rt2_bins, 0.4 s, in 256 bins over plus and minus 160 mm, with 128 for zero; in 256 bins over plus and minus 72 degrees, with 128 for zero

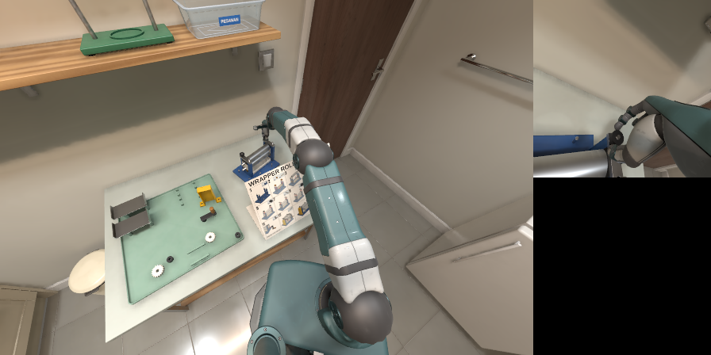R 751 355 159, -2 7 -100, 94 35 0, 15, tips 15 26 124, 24 67 125, 7 45 64. Base. Camera 12 189 803, 59 13 -80, 21 -98 0

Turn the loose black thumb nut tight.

0 127 129 128 97 115 176 206 128 128 128 124 130 128 127 128 132 128 128 128
